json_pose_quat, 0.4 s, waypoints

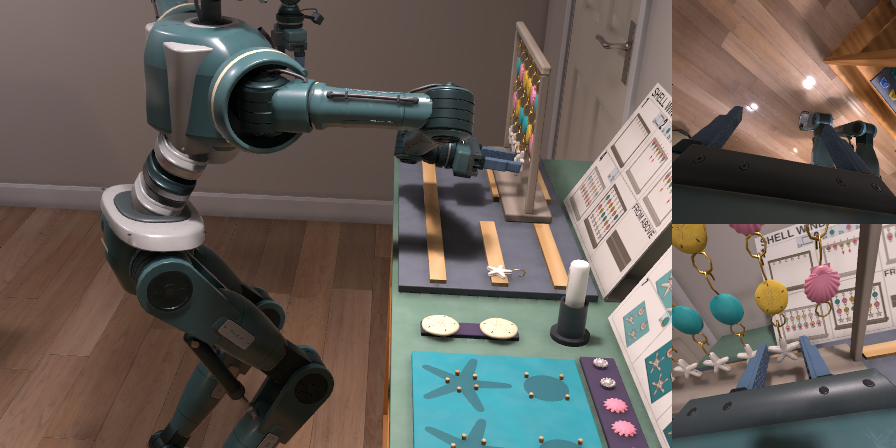R 574 -239 100, 88 -45 -13, -46 -89 -2, 43. L 362 431 130, 0 0 -100, 0 -100 0, 110. Base. Camera -469 -1621 722, 39 82 -41, 91 -42 2
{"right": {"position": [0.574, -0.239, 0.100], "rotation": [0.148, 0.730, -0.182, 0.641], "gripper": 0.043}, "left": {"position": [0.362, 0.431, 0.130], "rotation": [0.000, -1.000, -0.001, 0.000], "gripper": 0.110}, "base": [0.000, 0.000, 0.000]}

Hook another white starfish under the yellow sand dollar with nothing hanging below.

{"right": {"position": [0.581, -0.243, 0.100], "rotation": [0.160, 0.732, -0.172, 0.639], "gripper": 0.035}}
